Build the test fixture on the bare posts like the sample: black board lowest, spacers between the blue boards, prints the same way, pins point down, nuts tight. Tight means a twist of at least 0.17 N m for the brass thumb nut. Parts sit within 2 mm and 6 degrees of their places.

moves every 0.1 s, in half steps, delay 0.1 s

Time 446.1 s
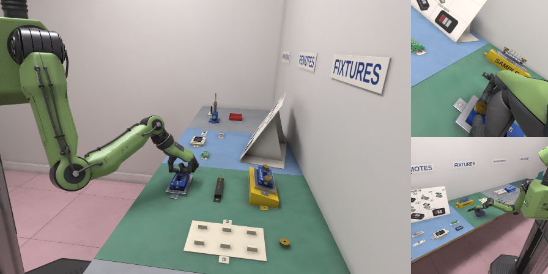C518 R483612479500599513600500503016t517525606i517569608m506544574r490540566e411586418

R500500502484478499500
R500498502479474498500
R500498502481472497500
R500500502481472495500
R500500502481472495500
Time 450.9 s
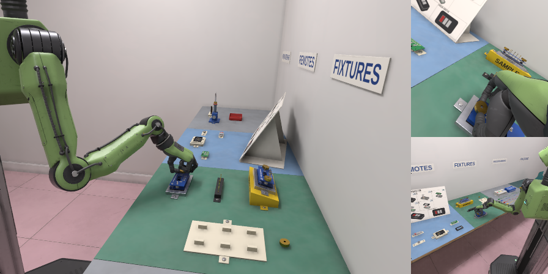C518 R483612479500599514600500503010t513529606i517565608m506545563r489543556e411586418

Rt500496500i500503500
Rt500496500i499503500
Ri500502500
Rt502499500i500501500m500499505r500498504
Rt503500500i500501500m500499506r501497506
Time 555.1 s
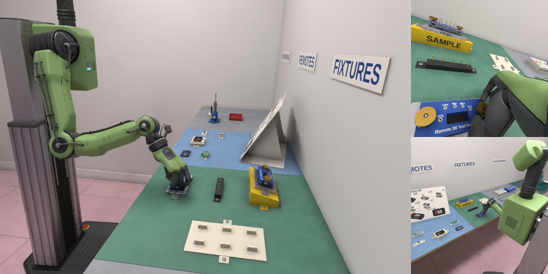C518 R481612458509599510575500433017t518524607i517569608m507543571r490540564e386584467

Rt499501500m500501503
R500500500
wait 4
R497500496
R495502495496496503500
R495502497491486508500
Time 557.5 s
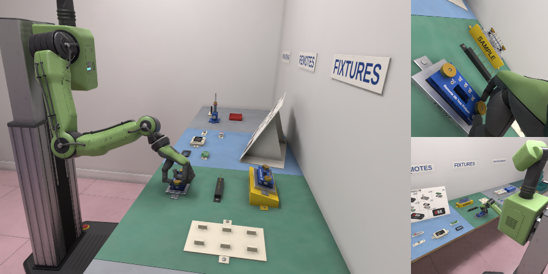C518 R480612456499595468600499495016t517525607i517569608m507544574r490541566e386584469

R500500500500500500500
Ri499501500
hold
Rt500505500i500495500
Rt501505500i501495500
Ri501495500
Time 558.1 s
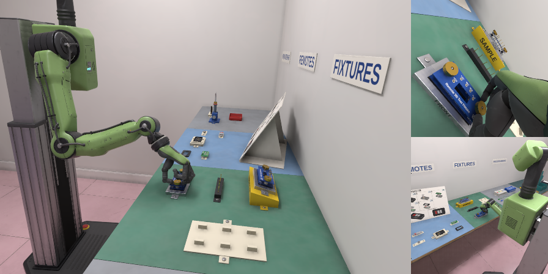C518 R480612456499594466600500497012t517528607i517566608m507544574r490541566e386585470

Rt500498499i500495500
Rt500503498i500495498m500500499r500500499
Rt501511495i502489494m500500497r500500497
Rt502517492i503485491
R500500502t502515494i503487493m500500497r500500497
R500500502502504500500t501515493i503486492m500500497r500500497
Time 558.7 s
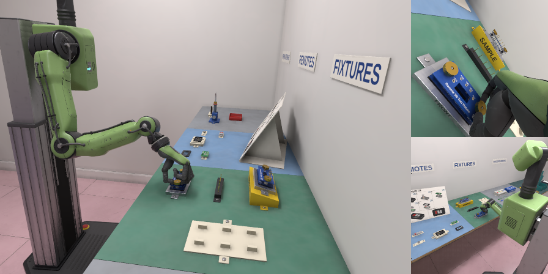C518 R480612456499594466600500497009t518529605i518563607m507544572r490541563e386585469

R500500502510514500500t501515493i503485492m500500497
R500500500516524499500t501516493i503484491m500500497r500500497
R500500500518528499500m500500497
R500500500518528497500m500500497r500501497
R500500498518528497500t503514493i494490495m500500497r500501497
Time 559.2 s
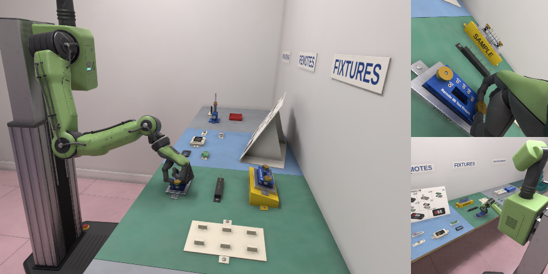C518 R480612456496597476599500483007t516530606i527560605m507544567r490541560e387584469

R500500498517528495500t504516491i492490495m500500497
R502500498517528493500t505516491r500501498
R501500494517528493500i499486493m500501498
R498500490517530493500t505514491i503486493r500501499
R496500489517530491500t500511494i502489494
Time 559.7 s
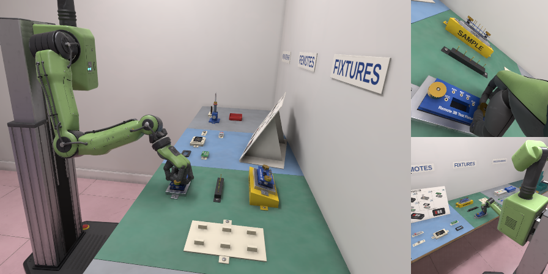C518 R481612458497600493591500458005t521533605i518560606m507545563r490542556e388584469

R494500489517530491500t498510495
R492500491516530489500t496508496i501492495
R490500490516530489500t496506497i501494496
R488500490514526487500t496505497i501495497
R488500492509516492500t496504497i501496497
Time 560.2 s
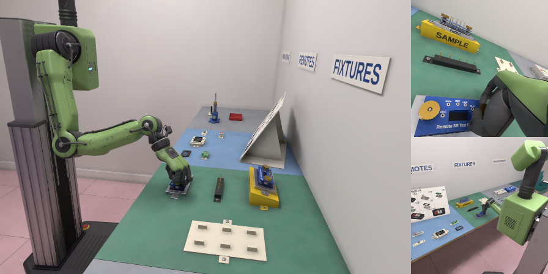C518 R481612458506600507577500437004t523533606i519560606m507545563r490543556e386584467

hold
hold
R497500496t495506496i501493496
hold
hold
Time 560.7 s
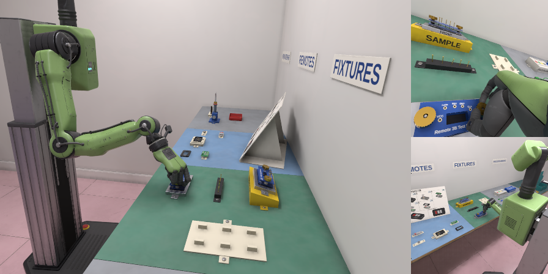C518 R481612457508599510574500433006t524532606i519561607m507545563r490543556e386584467

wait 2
Rt497504498i500496498
Rt500500501i500499500
Rt500498500i500502500
Rt500497501i500503500
Rt499497499i500504499
Rt496495499i499505500m500499503r500499502
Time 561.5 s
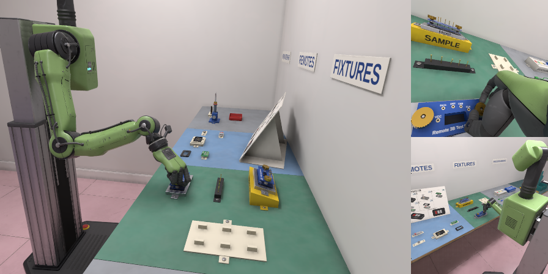C518 R481612457509599510574500433011t526528608i519564607m507545563r490543556e386584467

R501500504t495495499i498505500m500499506r500499505
Rt493497500r500499505
Rt495500500i499501501m500500506r500499505
Rm499500506r500499505
Rr500499505
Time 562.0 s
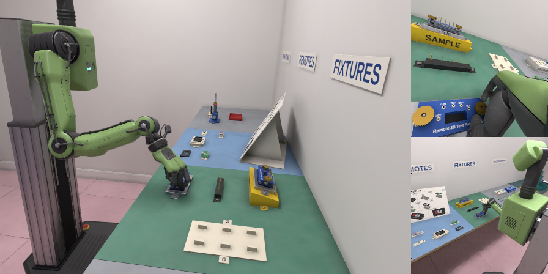C518 R481612457509599510574500433018t518524607i517569607m507544570r490541562e386584467

Rt499501500
R500500500m500500501
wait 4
R498502498
R498502498497494505500
R498500500490484510500
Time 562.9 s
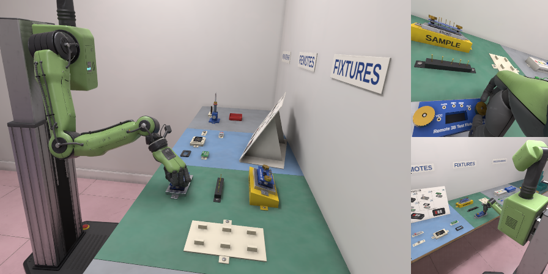C518 R480612457508599510575500433017t517525607i517569608m506544574r490540566e386584467

R502498502486474513500
R502500500484472511500
R502500500484472511500
R500500500483472509500
R500500502483472509500
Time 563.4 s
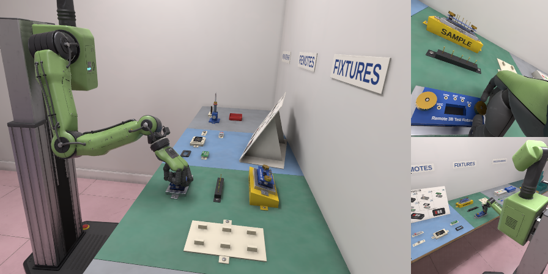C518 R480612456498600497587501451016t517525607i517569608m506544574r490540566e388583468

R500500502483472507500
R500500502483472507500
R500500502483472505500
R500500502483472505500
R500500502483472505500i500501500
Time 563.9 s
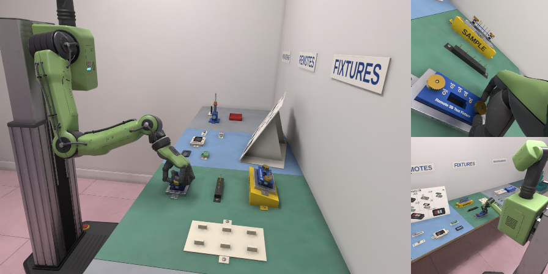C518 R480612456495598481597500475016t517525607i517569608m506544574r490540566e388584469

R500500502482472503500
R500500502482472501500
R500500502486478500500
R500500502492488501500
hold
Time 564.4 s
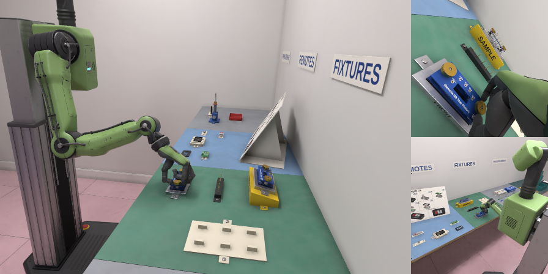C518 R480612456499594467600500497017t517525607i517570608m506544574r490540566e386585469

Ri500499500
hold
Rt501505500i501492500
R502500500502502500500i501495500
Ri500495500
Rt500501499i500497499
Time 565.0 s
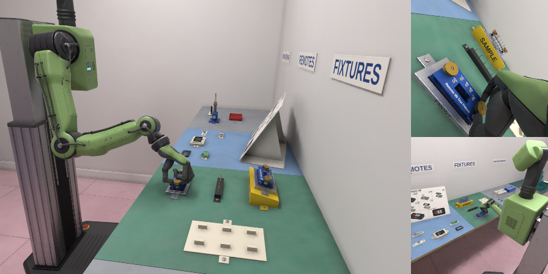C518 R481612456499594467600500497012t517527607i518565608m506544574r490540566e386584470

R500502502t500509496i501491496m500500498r500500498
Rt501516492i503485491m500500497r500500497
R500500500i503485492m500500497
Rt502516493i503485492m500500497r500500497
R500500500504506499500t501511495i502488494m500500497r500500497
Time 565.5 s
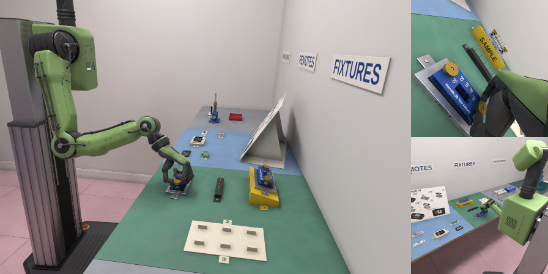C518 R481612456499594467600500497009t517529606i518563607m506544571r490540563e386585470

R500500498510516498500t500506498i501493497m500500497
R502500498516524499500t500505498m500500497r500500497
R502500498518528499500m500500497
R502500498518530497500t501507496i502491496m500500497r500501497
R500500498517530495500t501510495i502490495m500500497
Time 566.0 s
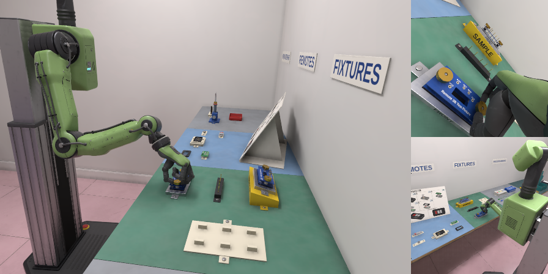C518 R480612456495597478598500480009t517529606i518563607m506544566r490541559e388584469

R500500498517528495500t501512494i502488494m500501498r500501498
R500500500517528493500t501513493i502487493m500501498r500501499
R500500498517528493500t503515492i503485492
R500500498517528493500t503516492i503485492r499501499
R500498498517528491500
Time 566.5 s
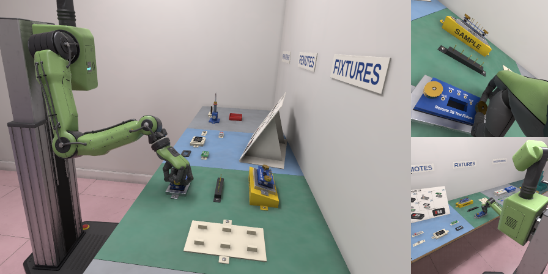C518 R480612457497600494590500456008t516530606i519563606m506545563r490542556e388584468

R500498498516528489500
R500500498516528489500
R500500498516530489500
R500500498514524489500t507515492i502485493
hold
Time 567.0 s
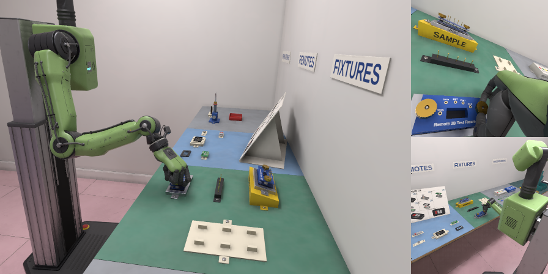C518 R481612457507599509576500435008t512531606i519563606m506545563r489543556e386584467

hold
R499500496500502500500
Rt509516492
hold
Rt505508496i501492497
Rt499500500i500499500
Rt500498500i500501500
Rt500497501i500502500
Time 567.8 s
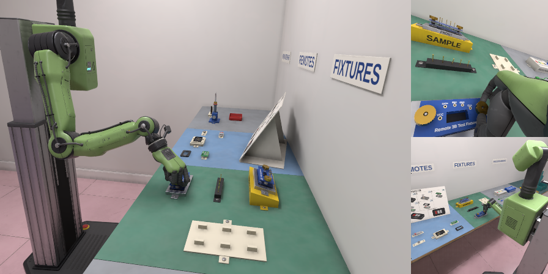C518 R481612457509599510575500433010t511530606i518564607m506545563r489543556e385584467

Rt501496500i500503500
hold
Rt500497500
Rt500498499i500501499
hold
Rt501500500m500500502r500499502
Rt503500501i499501501m500499506r500499505
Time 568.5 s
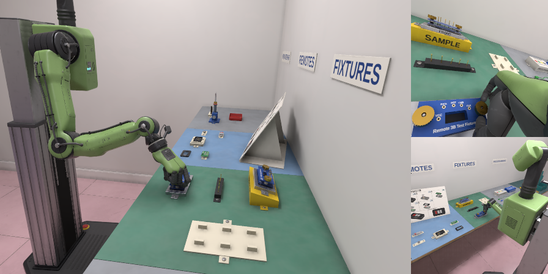C518 R481612457509599510574500433017t512524605i518568606m506545563r489543556e385584467

Rt504500501m500498507
Rt504500500m500499507r501499505
Rm500500506r501499505
Rr501499505
hold
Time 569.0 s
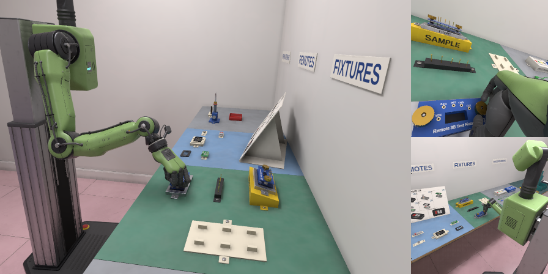C518 R481612457509599510574500433016t516525606i517568607m506543573r490541564e385584467

R500500500496494503500m500500501
R500498502491484508500
R500498502486476513500
R502498502484472513500
R502500500484472511500
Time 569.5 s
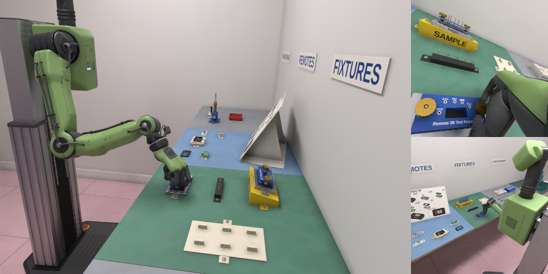C518 R480612457502600504582500442016t516525606i517568608m506543574r490540566e387584467

R500500500483472509500
R500500500483472509500
R500498502483470507500
R500500502483472507500
R500500502483472507500
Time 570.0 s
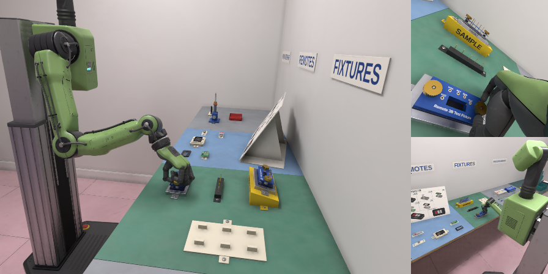C518 R480612456496599488594500465016t516525606i517568608m506543574r490540566e388584468

R500500502483472505500
R500500502482472503500i500501500
R500500502482472503500
R500500502482472503500
R500500502486478502500
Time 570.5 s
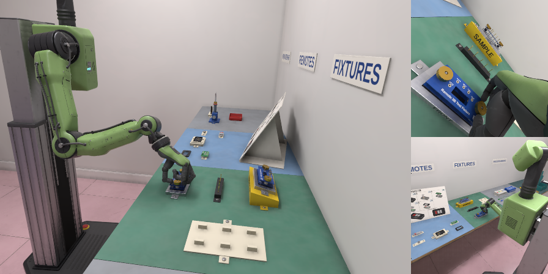C518 R480612456497595470600500491017t516525606i517569607m506543574r490540566e387584469

hold
R500500500498496500500
hold
hold
Rt501505500i501492500
Ri501490500
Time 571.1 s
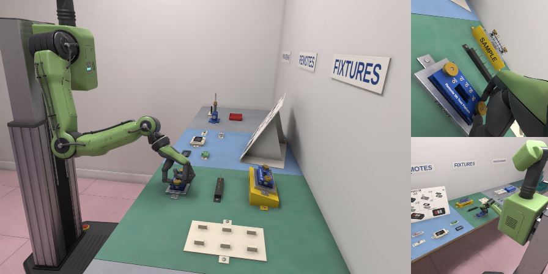C518 R481612456499594467600500497017t516525606i517569607m506543574r490540566e386585470

Ri500495500
Rt500498500i500500499
R500502498500500500500t501504498i501496498m500500499r500500499
Rt501509496i502491495m500500497r500500497
R500500500t501513495i502488494
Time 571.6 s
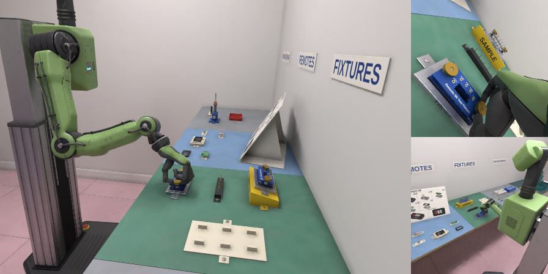C518 R481612456499594467600500497010t517528606i518563607m506543573r490541565e386584470

R500500500502502500500i502489495m500500497r500500497
R500498500508510499500t501512496i502487495m500500497r500500497
R500498500514522498500m500500497
R500500498518528497500t502512495m500500497r500500497
R500500498518528497500m500500497r500500497
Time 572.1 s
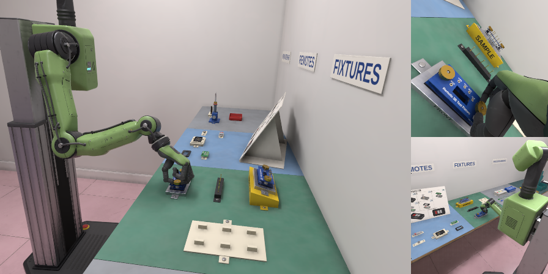C518 R481612456497597475599499484009t517529607i518563608m506543568r490541560e387584469

R499502496518528497500
R499502496518528497500m500500497r500501498
R500500498517528495500t501510495i502490495m500500497
R500500500517528493500t501511495i502489495m500501498r499501499
R500500498517528493500t502512494i502488494m500501498r499501499
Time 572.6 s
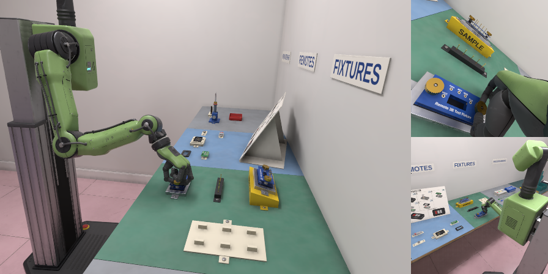C518 R480612457496600491592500461009t516529607i518562607m506544564r490542557e388584468

R500500498517528491500m500501499
R500500498517530491500r500501499
R500500498516530489500r500501499
R498500498516528489500
R498500498516526487500
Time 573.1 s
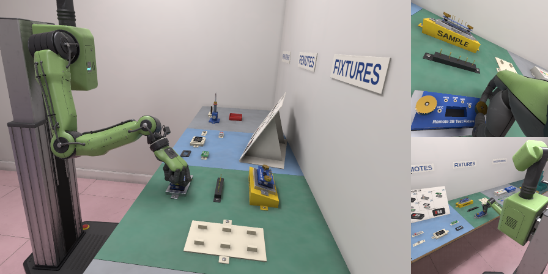C518 R480612457505600506579500439009t513530606i518563607m506545563r490543556e386584467

R500500498511518492500
hold
Rt507511494
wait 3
R499500496500502500500t508512494
R499500494
hold
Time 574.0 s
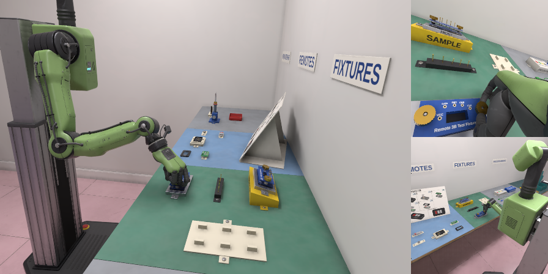C518 R481612457509599510575500434009t513530606i518563607m506545563r490543556e385584467

hold
hold
hold
R502500502500500500500
hold
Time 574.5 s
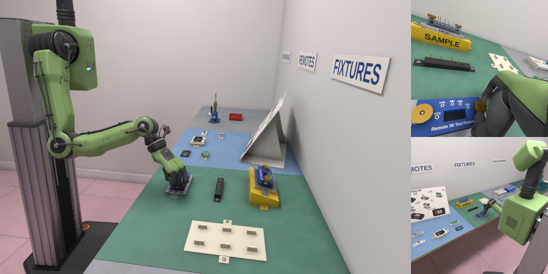C518 R480613457509599510574500433008t516530606i518563607m506545563r490543556e385584467

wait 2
Rt503507497i501493497
Rt500501500i500498500
Rt500499500i500501500
Rt500497500i500502500
Rt501496501i500502500
Rt501496500i500503500
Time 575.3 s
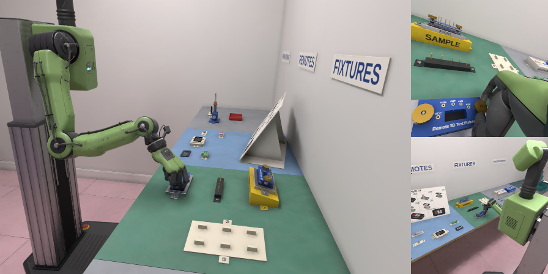C518 R480613457509599510574500433011t515528606i518565608m506545563r490543556e385584467

R500500500t501496500
hold
hold
R500500498
hold
Rt500501500
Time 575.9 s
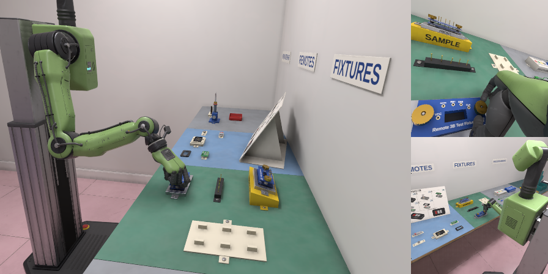C518 R480613457509599510574500433017t516524606i517568608m506545563r490543556e385584467

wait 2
Rt499500499
R502498502
R502498502498496500500t500501500m500500501
R502498502493486505500t501500501m500499503r500499503
R502500502486478511500i499501500m500499507r500498506
R502500502484472513500m500498507r501497507
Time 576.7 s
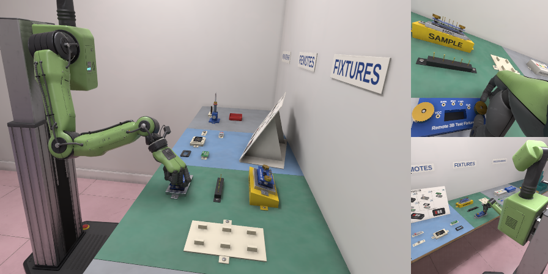C518 R480612457505600505580499440016t516525606i517568608m506544566r490542558e386584467

R502500502484472513500t501500500i500501500m500500506r500498506
R500498500484472511500m500500505r500499504
R500498500483472509500
R500500500483472507500
R500500502483472507500r500500501
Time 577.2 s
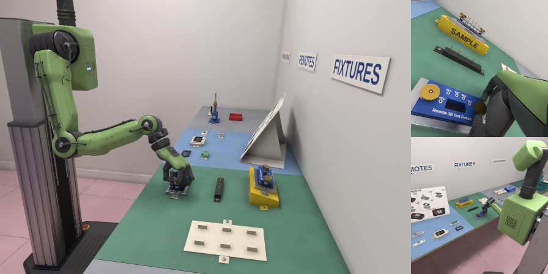C518 R480612456496599490592500461016t517525606i517569608m506543574r490540565e388584468

R500500502483472507500
R500500502483472505500
R502500502482472503500
R500500502482472503500
R500500502482472503500
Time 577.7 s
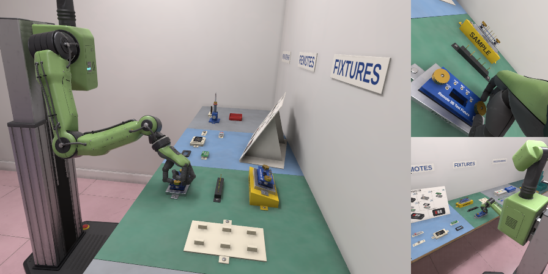C518 R481612456497596474599499486016t517525606i517569608m506543574r490540565e387584469

R500500502484476503500
hold
R500500500498496500500
hold
Ri499500500
R500500500500500500500t501505500i500495500
R498500500
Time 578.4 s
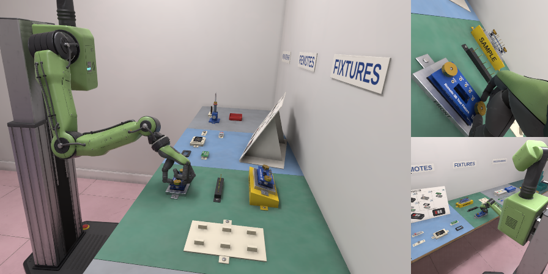C518 R481612456499594467600500497016t517525606i517569608m506543574r490540565e386584469

Ri501495500
Rt500498500i501495500
Rt500503498i501495498
Rt501511495i502489494m500500497r500501498
Rt502519492i503484490r500500497
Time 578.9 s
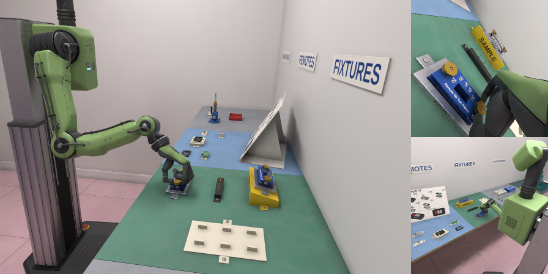C518 R481612456499594467600500497011t517527606i518563608m506543574r490540565e386584469

Rt502517493i503485492m500500497
R500500500502504500500t502514494i502487494m500500497r500500497
R500500500510514500500t503515493i503485493m500500497r500500497
R500500500516524499500m500500497
R500500500518528497500t503515493m500500497r500501497
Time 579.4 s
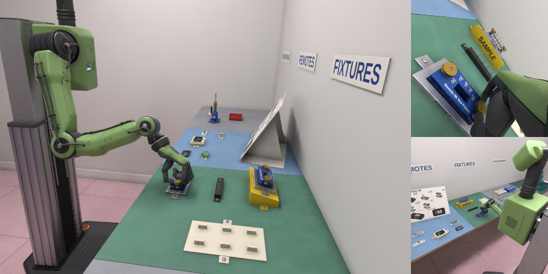C518 R480612456497596471600500491008t516530606i520563607m506543568r490540561e387584469

R500500500518528497500t503517491i500484491m500500497
R500500500518528497500t504518491i500483491m500500497r500501497
R500500500517528495500r500501498
R499500496517528495500m500501498r500501498
R499500496517530493500
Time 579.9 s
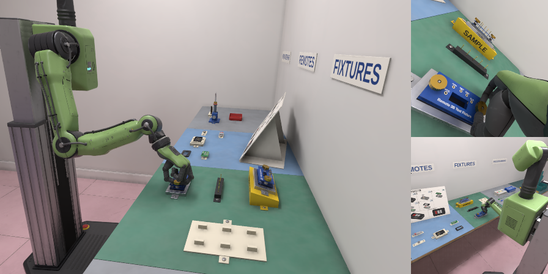C518 R480612457496599487594500467008t517530606i518563607m506543564r490542557e388584468

R499500496517530493500
R500500498517528491500
R497500496517528491500
R497500496516530489500
R497500496516530487500
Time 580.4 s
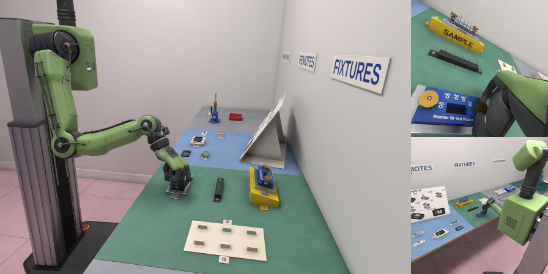C518 R480612457501600501584500446008t514530606i518563607m506544563r490542556e387584468

R497500496514524489500
R497500496509514494500
R497500496504506497500t508518491m500501499r500501500
hold
R505498503
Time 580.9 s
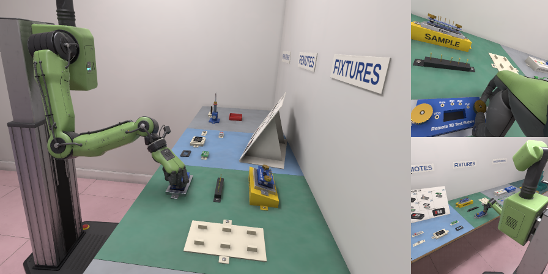C518 R480612456509599510574500433007t515531606i518562607m506545563r490543556e385584467

R502500502
hold
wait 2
Rt504512495i502488495
Rt501504499i500496499
Rt500499500i500501500
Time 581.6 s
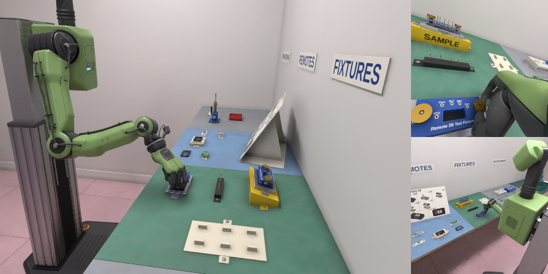C518 R480612456509599510574500433008t515531606i518563608m506545562r490543556e385584466

R502500502t500497501i500501500
Rt500496499i500502499
Rt501495501i500504499m500500501
R500500500t501494500i499506500m500499505r500498504
Rt502495500i499504500m500499506r500497506
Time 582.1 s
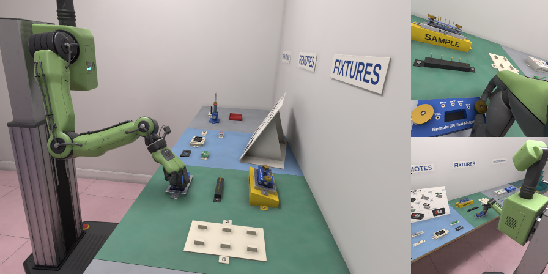C518 R480612457509599510574500433016t515525606i517568607m506545564r490543557e385584467

Rt502496500m500500506r500497507
Rt501500500m500500506r500499506
R500500498500500500500m500499505
Rt500502500m500499504
R500500500r500500501
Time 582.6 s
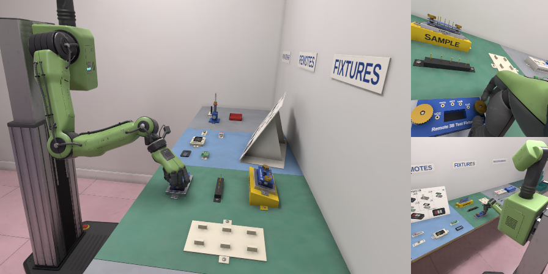C518 R480613456509599510574500433018t517523606i517570607m506543573r490540565e385584466

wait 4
R500500502
hold
R500498502
hold
hold
hold
R502500502t500502500i500499500
R505500503498498502500t500504499i500496499m500500498r500500498
